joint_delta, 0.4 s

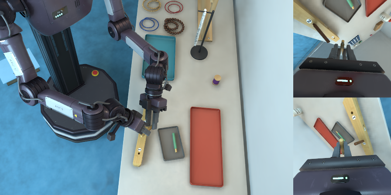R joints 40 11 -25 76 -64 -50 -12, 646 -27 147, 45 39 -80, -84 -12 -53, 11. L joints 24 -6 -3 84 -51 -61 -33, 638 9 151, 52 -49 -70, 84 12 53, 28. Torso joints 775. Camera 949 -371 1334, -31 34 -89, 66 75 5

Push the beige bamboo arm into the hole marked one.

R508499496492494494498489 L492500522533446476511472
